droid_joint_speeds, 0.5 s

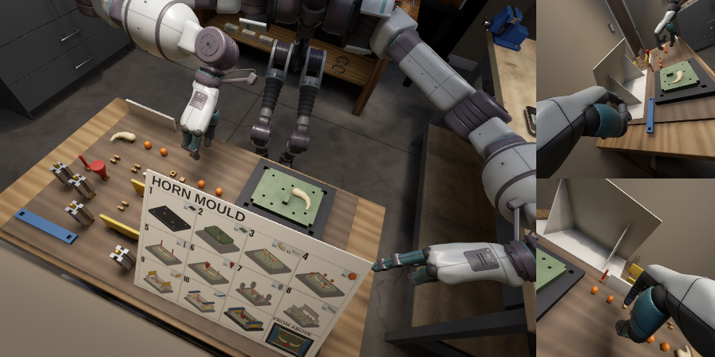R joints 132 62 -90 132 -126 88 -95, 676 -226 905, 7 -2 -100, 96 -26 7, 20, tips 22 30 153, 22 86 154, 9 55 93. L joints 119 40 -61 55 111 -85 -60, 928 302 954, 3 -14 -99, -26 95 -14, 0, tips 44 -96 117, 40 -136 150, 8 -50 80. Torso joints 270. Base. Camera 1135 -41 1494, -57 1 -82, -16 98 13

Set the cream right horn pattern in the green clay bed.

[0.01, 0.53, -0.01, -0.01, 0.11, -0.32, -0.48, 0.83, 0.000, 0.000, 0.000, 0.000, 0.000, 0.000, 0.000, 0.000, 0.000, 0.00, 0.00, 0.00, 0.00, 0.00, 0.00, 0.00, 1.00, 0.000, 0.000, 0.000, 0.000, 0.000, 0.000, 0.000, 0.000, 0.000, -0.001, 0.000, 0.000, 0.000]
